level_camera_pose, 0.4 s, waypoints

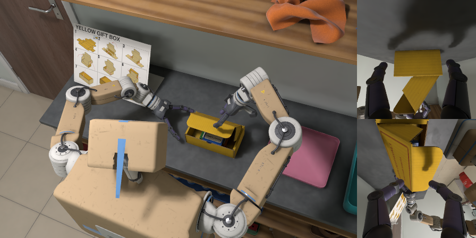R 21 1194 794, -51 86 8, -40 -15 -90, 54, tips 0 -35 146, 0 35 146. L -128 1350 880, 74 58 -34, 41 0 91, 126, tips 0 75 146, 0 -74 147. Base. Camera 1397, -9 83 56, 99 11 0
R505799449449586508460485410054t500500500i500500500 L468838470574558466541500591126t500500500i500500500 B500500500

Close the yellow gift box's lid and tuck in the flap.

R506799449451587508460485410054 L469837470574559467541500591126
